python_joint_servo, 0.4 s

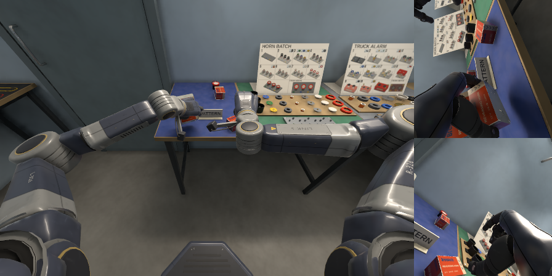R joints 35 99 -98 113 10 -84 95, 590 -128 157, 72 -16 -68, 68 -2 73, 45, tips 15 5 124, 15 88 125, 6 43 74, -10 40 66, -21 39 60. L joints 33 84 -81 91 50 -57 -13, 632 87 80, 61 31 -73, -45 89 1, 81, tips 15 1 125, 24 -96 126, 6 -94 126, -10 -43 56, -22 -42 50. Torso joints 407. Base. Head 0 46. Camera 114 0 468, 70 0 -72, 0 -100 0
right.servo_j([0.619, 1.727, -1.712, 1.972, 0.171, -1.458, 1.656])
right.gripper.move(0.045)
right.move_thumb(0.015, 0.005, 0.124)
right.move_index(0.015, 0.088, 0.125)
right.move_middle(0.006, 0.043, 0.074)
right.move_ring(-0.010, 0.040, 0.066)
right.move_little(-0.021, 0.039, 0.060)
left.servo_j([0.578, 1.474, -1.407, 1.592, 0.870, -0.989, -0.234])
left.gripper.move(0.081)
left.move_thumb(0.015, 0.001, 0.125)
left.move_index(0.024, -0.096, 0.126)
left.move_middle(0.006, -0.094, 0.126)
left.move_ring(-0.010, -0.043, 0.056)
left.move_little(-0.022, -0.042, 0.050)
torso.move(0.407)
base.move(0.000, 0.000, 0.000)
head.move(0.001, 0.798)

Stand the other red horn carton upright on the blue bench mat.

right.servo_j([0.761, 1.775, -1.523, 1.874, 0.587, -1.370, 1.468])
right.gripper.move(0.046)
left.servo_j([0.499, 1.378, -1.589, 1.682, 0.242, -1.056, 0.021])
left.gripper.move(0.066)
left.move_thumb(0.016, -0.011, 0.126)
left.move_index(0.023, -0.091, 0.127)
left.move_middle(0.006, -0.086, 0.125)
left.move_ring(-0.011, -0.042, 0.056)
head.move(0.004, 0.798)
